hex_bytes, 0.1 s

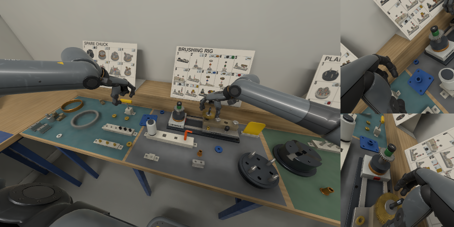R 211 406 470, -1 100 1, -70 -1 71, 70, tips 17 -1 124, 27 86 124, 6 85 124, -13 42 57. L -212 311 438, 0 100 -1, -43 0 -90, 30, tips 17 -15 108, 27 -78 109, 6 -44 75, -13 -41 66. Base. Head 15 42. Camera 1399, 0 67 74, 100 0 0

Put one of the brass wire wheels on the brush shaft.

7FB7EA7037FE80180E1847FF7E580080783C7FF80083C7FF7FF7F3827800800800800800800B09800800800800800800800800800800800800800800800800800
